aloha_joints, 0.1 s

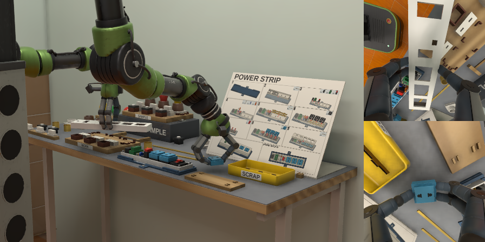R joints 10 2 77 -31 -51 -128, 507 -342 24, 0 0 -100, -66 75 0, 37, tips 0 -27 129, 12 27 131, -12 27 131. L joints -23 11 81 -24 -59 -141, 565 52 107, -1 0 -100, 99 16 -1, 51, tips 0 33 145, 12 -35 146, -12 -35 146. Torso joints 779. Base. Camera -957 -877 444, 90 40 -18, 40 -92 0
[-0.410, 0.191, 1.409, -0.416, -1.030, -2.456, 0.41, 0.000, 0.033, 0.145, 0.012, -0.035, 0.146, -0.012, -0.035, 0.146, 0.179, 0.042, 1.348, -0.540, -0.882, -2.233, 0.29, 0.000, -0.027, 0.129, 0.012, 0.027, 0.131, -0.012, 0.027, 0.131, 0.779, 0.000, 0.000, 0.000]

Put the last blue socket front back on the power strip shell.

[-0.410, 0.190, 1.411, -0.416, -1.031, -2.456, 0.29, 0.000, -0.001, 0.131, 0.012, -0.005, 0.138, -0.012, -0.007, 0.139, 0.116, -0.048, 1.498, -0.449, -0.880, -2.403, 0.17, 0.000, -0.021, 0.127, 0.012, 0.022, 0.129, -0.012, 0.022, 0.129, 0.779, 0.000, 0.000, 0.000]
